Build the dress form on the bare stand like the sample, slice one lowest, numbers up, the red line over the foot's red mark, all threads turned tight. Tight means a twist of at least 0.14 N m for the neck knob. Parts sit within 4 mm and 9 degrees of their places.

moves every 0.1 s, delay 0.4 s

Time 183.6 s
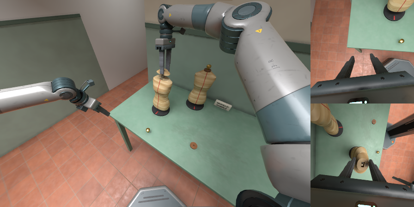C545 R514584396501598479441484421053e562518339 L420628355514594532592500460062e345555280

R502506498500500499526
hold
hold
hold
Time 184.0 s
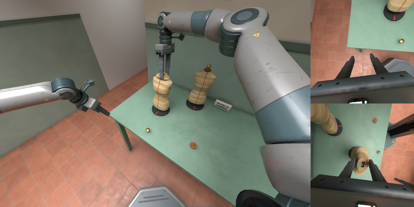C545 R514590396501598479441483421053e563521340 L420628355514594532592500460062e345555280

R501498499 L502499499
R501490501 L510500497500501500500
R502479503500499501500 L521501495500503500500
R508465503500492500500 L540503490500508500500
R516458502500483499500 L557505486500515500500
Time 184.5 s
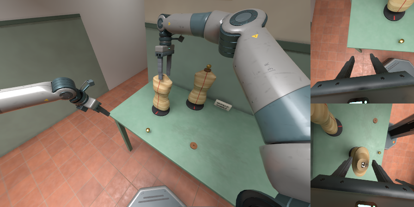C545 R514590396502598479441484421079e562521340 L420628355514594532592500460062e345555280

R525463498501473498500 L571507483500522500500e528505541
R530475494501465498500 L578508481500527500500e533505545
R533488491501461498500 L581508480500529500500e537504547
R534495490501459498500 L581508479500530500500e541506547
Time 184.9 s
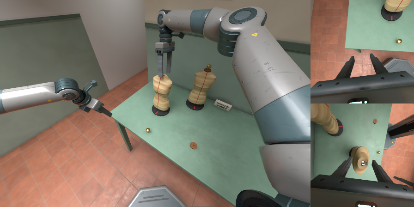C545 R515584397503598478444484419079e560518339 L428629354516594532590500456062e349556286

R532500490501459498500 L581508478500531500500e546509547
R531502490502458498500 L581509478500531499500e550508546
R530503490502458499500 L580509478500531499500
R530504490502459499467 L580509479500531499500
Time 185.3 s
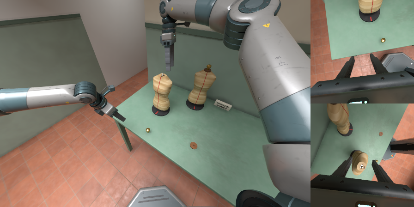C545 R524576395512598483478486403079e567513337 L452632348524594526573500432062e360557301

R529504490502459499500 L580508479500531500500
R528506491502459499500e540498489 L580508478500530500500e568508539
R527506491502459500500e542500487 L579508478500530500500e571508534
R527506491502459500500 L578508478500530499500e573507530
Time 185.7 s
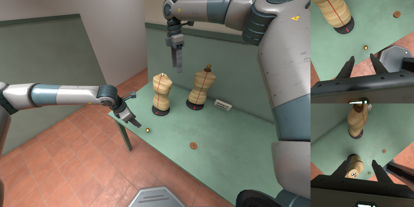C545 R534576393520598493525488404079e579509333 L478635341531594516545500411062e378560315

R526506490502459500500 L578509478500531499500
R525507490502459500500 L578508478500531499500
R524507490502459501500 L577509478500531499500
R524507490502459501500 L577509478501530499500
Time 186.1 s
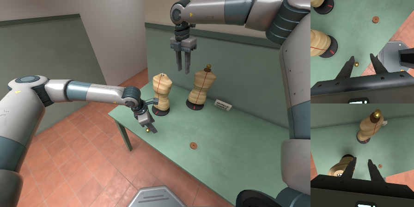C545 R543579390522597506566490425046e594509328 L504638334534594504512500401062e400562327

R524507490501458501500 L576511478501530499500
R523507490501458501500e545518478 L574512479501529499500
R522507489501458502500e543519477 L567515481500523499500
R521508488501459502500 L557517484500516499500
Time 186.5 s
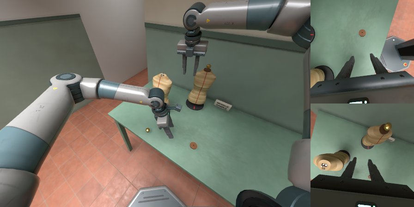C545 R550581388517597516590491458046e605511324 L526641328534594493481499402062e420564333

R521508488501459502500 L539520489501509499500
R522507488501459502500 L521520493
R522507488501458503500 L507515497
R522507487501458503500
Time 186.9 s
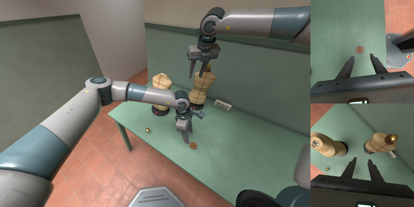C545 R559584384504597524599493510046e624518314 L553646321530594481448499415062e451571333

R522508486500458503500
R523508486500459502500e521519481
R523508486499459502500e517517484
R523508486499458502500e513516488
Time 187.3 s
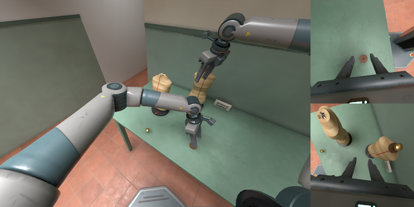C545 R566587381490597524584495554046e636527306 L560653319529594480443500418062e457575331

R523508485499458502500e511515490
R524508484499458502500
R528509483499458502500
R531510481499460502500
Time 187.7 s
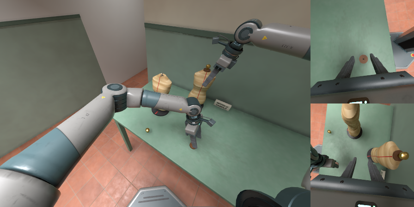C545 R574590377478596516551497586046e642533300 L561653319529594480443500418062e457575331

R532510482499469501500
R528509484499480500500
R519505489499489500500
L499499499
